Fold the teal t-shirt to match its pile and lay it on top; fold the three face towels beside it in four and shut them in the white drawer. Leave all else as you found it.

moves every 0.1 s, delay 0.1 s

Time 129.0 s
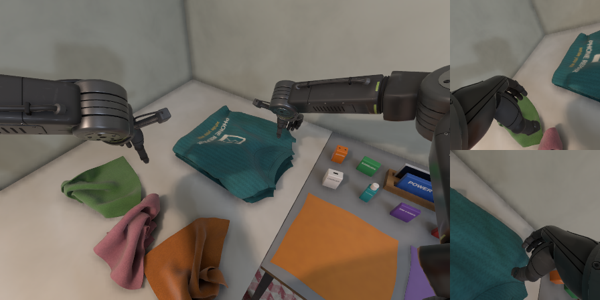C546 R550614384500600499559501581041t513512605i518566605m503566605r490567602l477569592e586542313 L453586335508600504548500413053t513493604i518427605m503428605r490428602l477426591e400517273 E488546

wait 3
R499499500
R499499501
hold
hold
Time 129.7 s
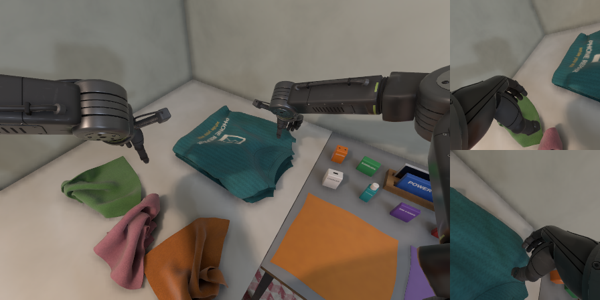C546 R550615384500600499559501581041t513512605i518566605m503566605r490567602l477569592e586542314 L453586335508600504549500413053t513493604i518427605m503428605r490428602l477426591e400517273 E488546

hold
R500503498
R499507498
R499511498501500500500
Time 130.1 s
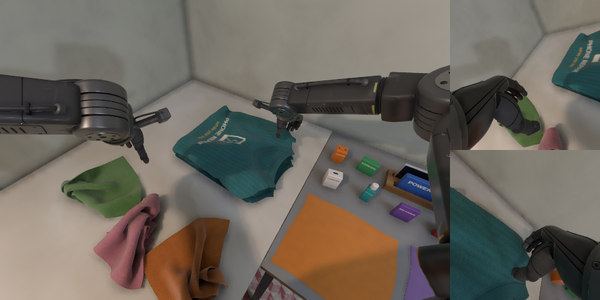C546 R550615384500600499559501581041t513512605i518566605m503566605r490567602l477569592e586542314 L453586335508600504548500413053t513493604i518427605m503428605r490428602l477426591e400517273 E488546

R498512498
R499512498
R499511498
R499507498
